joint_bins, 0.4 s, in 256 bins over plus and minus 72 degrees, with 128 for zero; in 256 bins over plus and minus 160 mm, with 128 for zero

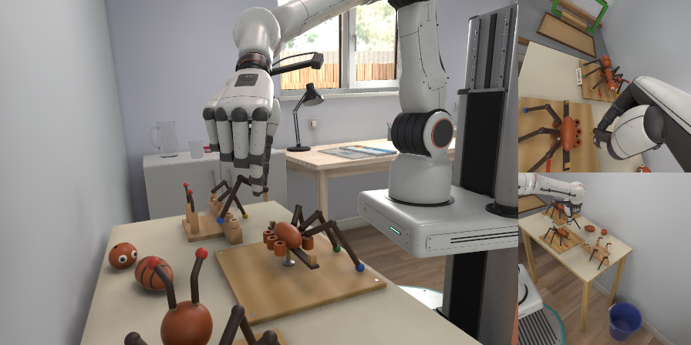R joints -15 3 111 27 57 -94, 524 258 867, 3 2 -100, 34 94 3, 0, tips 22 54 176, 23 81 178, 9 64 89, -14 61 80, -31 59 73. Torso joints 315. Base. Camera 582 763 992, -12 -97 -21, -99 13 -5

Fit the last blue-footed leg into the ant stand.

128 139 116 123 151 97 1 128 128 128 128 128 128 128 128 128 128 128 128 128 128 128 128 128 128 128
